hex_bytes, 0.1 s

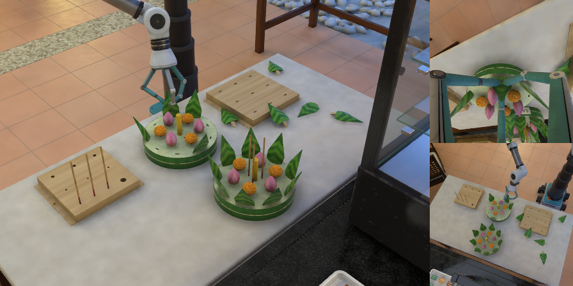R -152 996 1429, 11 94 -33, 97 -17 -15, 11, tips 0 -11 167, 10 6 166, -11 7 166. Base. Camera 1056, -1 62 78, 100 1 0

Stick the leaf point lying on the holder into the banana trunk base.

800800800800800800F418008008008107F48047DA81A80D800800800
